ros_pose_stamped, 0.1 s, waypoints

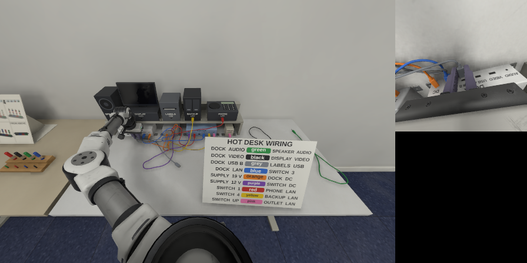R 845 385 29, 22 6 -97, -1 100 6, 16. Base. Head 0 43. Camera 253 0 629, 73 0 -68, 0 -100 0
pose: {position: {x: 0.8447, y: 0.3850, z: 0.0290}, orientation: {x: 0.000, y: 0.994, z: 0.029, w: 0.110}}
gripper: {position: 0.0160}
base: {forward: 0.0000, left: 0.0000, turn_left: 0.000}
head: {pan: -0.001, tilt: 0.751}

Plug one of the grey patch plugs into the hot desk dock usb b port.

pose: {position: {x: 0.8471, y: 0.3848, z: 0.0284}, orientation: {x: 0.007, y: 0.993, z: 0.067, w: 0.102}}
gripper: {position: 0.0000}
base: {forward: 0.0000, left: -0.0004, turn_left: 0.000}
head: {pan: -0.017, tilt: 0.751}
